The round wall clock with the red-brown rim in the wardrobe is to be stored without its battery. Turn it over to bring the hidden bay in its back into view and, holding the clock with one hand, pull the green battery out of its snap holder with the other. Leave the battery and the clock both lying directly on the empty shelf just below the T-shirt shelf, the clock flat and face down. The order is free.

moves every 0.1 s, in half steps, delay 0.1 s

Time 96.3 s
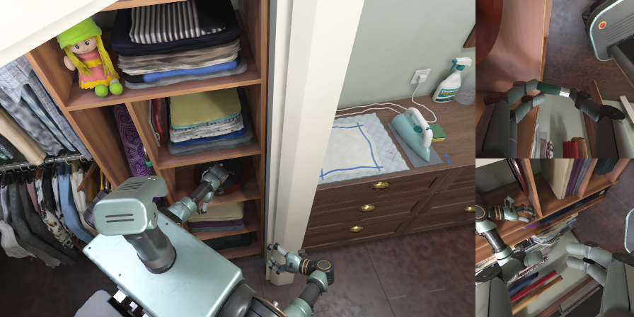C551 R515814374416533542512588454032t500475630i512524631m488524631e520759294 L436821438450585484531501405039t500530645i512468647m488478645e421754382

L462510568517498483500
L479514543511500487500
L493520520
L498524508502500498500
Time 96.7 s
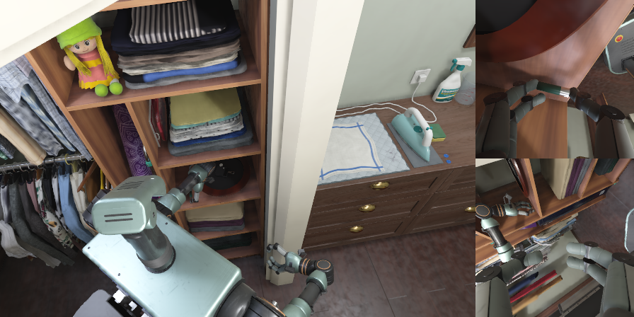C551 R515814374416533542512588454032t500475630i512524631m488524631e519759294 L427823453458591494533509406039t500530645i512468647m488478645e413753388

L500518504
hold
hold
hold
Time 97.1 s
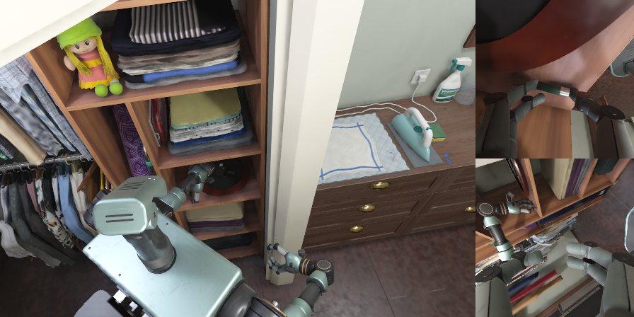C551 R515814374416533542512588454032t500475630i512524631m488524631e520759294 L427827454459591495533509406039t500529645i512468647m488478645e414752390

L498500498t500496499i500506499
Lt500501500i500501500
Lt500502500i500499500m500498500
Lt500503500i500498500m500497500
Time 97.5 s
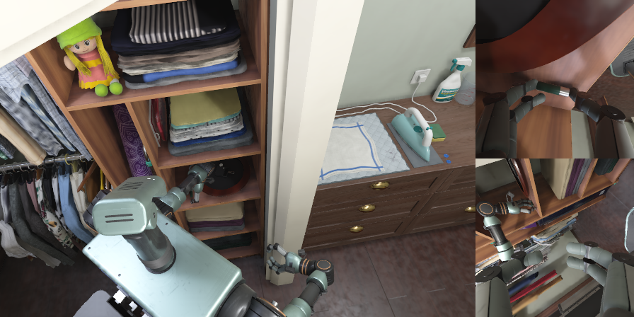C551 R515814374416533542512588454032t500475630i512524631m488524631e520759294 L427827454459591495533509406040t500530645i512467647m488478645e414752390

Lt500505500i500497500m500495500
Lt500510501i500493500m500488501
Lt500512501i500492500m500487501
Lt500512501i500496500m500488501
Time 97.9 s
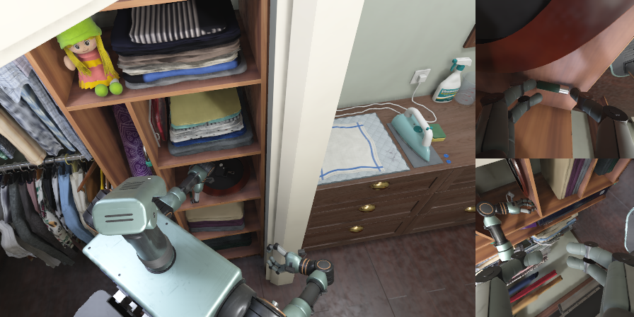C551 R515814374416533542512588454032t500475630i512524631m488524631e520759294 L427827454459591495533509406054t500535645i512461647m488468646e414752390

Lt500511500i500500499
Lt500509500i500502500
hold
hold
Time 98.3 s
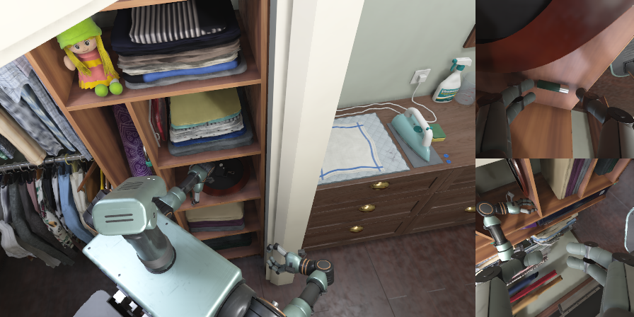C551 R515814374416533542512588454032t500475630i512524631m488524631e520759294 L427827454459591494533509406065t500543645i512461647m488462646e414752390

hold
Lt500503500
L498500496t500502501
Lt500501501
L498492496
L498476494t500500501
L503464486500500502500t500498500
L512462471496500506500t500496500
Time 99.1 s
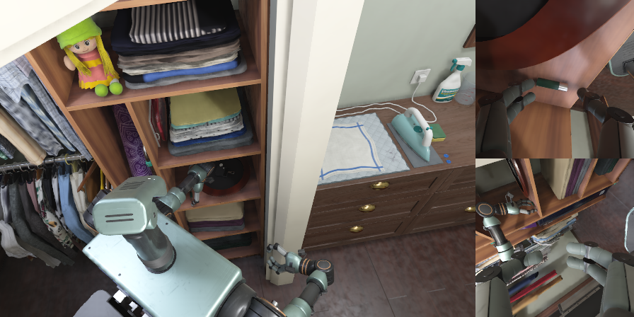C551 R515814374416533542512588454032t500475630i512524631m488524631e520759294 L427825454459591494533509406066t500544646i512461647m488462646e413752389

L521472451491502510500t500497499
L530484434489502511500
L541490424485502509500
L547492421482502501500
